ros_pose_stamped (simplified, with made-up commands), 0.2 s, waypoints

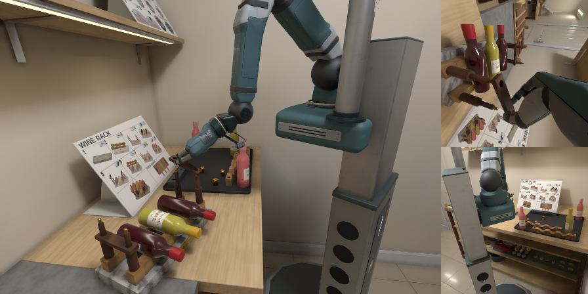R 301 444 200, 74 28 -61, -35 94 0, 10, tips 15 29 124, 15 64 125, 6 45 64. Base. Camera -250 773 462, 70 -63 -34, -68 -73 -4
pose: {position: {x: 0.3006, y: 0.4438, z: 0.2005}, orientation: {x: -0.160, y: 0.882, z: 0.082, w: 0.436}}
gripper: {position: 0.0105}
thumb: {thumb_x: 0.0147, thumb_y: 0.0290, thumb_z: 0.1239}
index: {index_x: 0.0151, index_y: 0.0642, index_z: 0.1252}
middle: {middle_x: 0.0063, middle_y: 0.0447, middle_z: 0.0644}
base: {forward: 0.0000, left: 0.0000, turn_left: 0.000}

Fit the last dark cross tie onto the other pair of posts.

pose: {position: {x: 0.3023, y: 0.4397, z: 0.1978}, orientation: {x: -0.144, y: 0.901, z: 0.069, w: 0.403}}
gripper: {position: 0.0000}
thumb: {thumb_x: 0.0154, thumb_y: 0.0341, thumb_z: 0.1229}
index: {index_x: 0.0156, index_y: 0.0594, index_z: 0.1241}
middle: {middle_x: 0.0062, middle_y: 0.0449, middle_z: 0.0643}
base: {forward: 0.0001, left: 0.0000, turn_left: 0.000}
